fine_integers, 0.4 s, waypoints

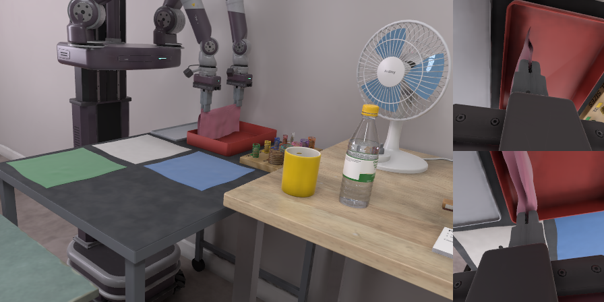R 358 102 139, 0 -1 -100, 100 1 0, 2. L 359 302 138, 0 0 -100, 100 0 0, 2. Base. Camera 1293 -967 421, -58 76 -30, 78 62 7
35816,10231,13900,22059,22312,-116,248,35853,30165,13795,-22167,-22257,-74,247,0,0,0

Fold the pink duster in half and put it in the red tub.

38979,10229,11397,22056,22296,-60,55,38981,30065,11272,-22187,-22264,-124,0,-2,-10,0
